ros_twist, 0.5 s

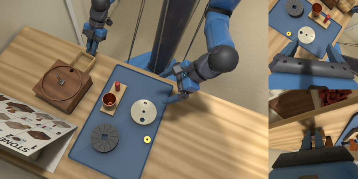R 355 -199 44, 53 5 -84, -10 99 0, 15. L 386 193 186, 32 -43 -84, -81 -59 0, 94. Base. Camera 703 234 805, -36 -19 -91, -56 82 5

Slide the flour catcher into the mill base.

right_twist: {linear: {x: 0.023, y: 0.003, z: 0.000}, angular: {x: 0.00, y: 0.00, z: 0.00}}
right_gripper: {position: 0.000}
left_twist: {linear: {x: 0.000, y: 0.000, z: 0.000}, angular: {x: 0.00, y: 0.00, z: 0.00}}
left_gripper: {position: 0.094}
cmd_vel: {linear: {x: 0.000, y: 0.000}, angular: {z: 0.000}}
